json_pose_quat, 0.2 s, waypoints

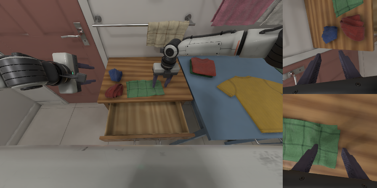R 534 -119 849, 5 5 -100, 7 -100 -5, 68. L 479 244 998, 71 -5 -70, -70 -2 -71, 51. Base. Head 0 56. Camera 141 0 1328, 56 0 -83, 0 -100 0
{"right": {"position": [0.534, -0.119, 0.849], "rotation": [0.027, -0.999, -0.034, -0.027], "gripper": 0.068}, "left": {"position": [0.479, 0.244, 0.998], "rotation": [0.253, -0.651, 0.654, -0.291], "gripper": 0.051}, "base": [0.000, 0.000, 0.000], "head": [0.000, 0.978]}

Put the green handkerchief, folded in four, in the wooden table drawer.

{"right": {"position": [0.534, -0.119, 0.842]}, "left": {"position": [0.480, 0.245, 0.998]}, "head": [-0.001, 0.975]}
